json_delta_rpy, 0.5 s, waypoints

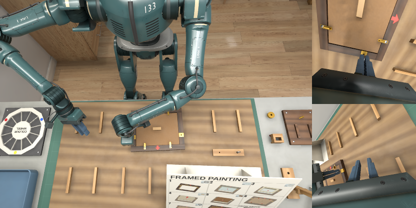R 471 -256 105, 52 31 -80, -13 -89 -43, 20. L 480 -47 62, 1 0 -100, 100 5 1, 3. Base. Camera 642 111 923, -35 -5 -94, -1 100 -5

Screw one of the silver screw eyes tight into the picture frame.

{"right": {"position": {"x": 0.0, "y": -0.1, "z": 0.0}}, "left": {"position": {"x": -0.5, "y": 0.6, "z": -5.1}, "grip": 0.00}, "base": {"forward": -0.1, "left": 0.0, "turn_left": 0.0}}
